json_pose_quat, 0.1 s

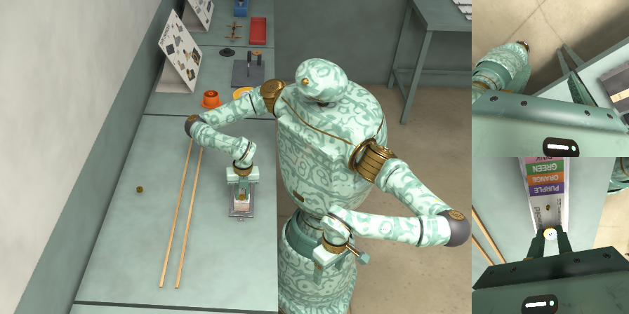R 351 -91 74, 1 0 -100, -85 53 0, 24. L 400 369 162, 0 0 -100, 100 0 0, 73. Base. Camera 1103 860 1251, -47 -62 -64, -80 60 1
{"right": {"position": [0.351, -0.091, 0.074], "rotation": [0.002, -0.483, 0.875, -0.002], "gripper": 0.024}, "left": {"position": [0.400, 0.369, 0.162], "rotation": [0.001, -0.707, -0.707, 0.000], "gripper": 0.073}, "base": [0.000, 0.000, 0.000]}

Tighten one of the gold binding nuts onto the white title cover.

{"right": {"position": [0.350, -0.091, 0.074], "rotation": [0.002, -0.572, 0.820, -0.001], "gripper": 0.034}}
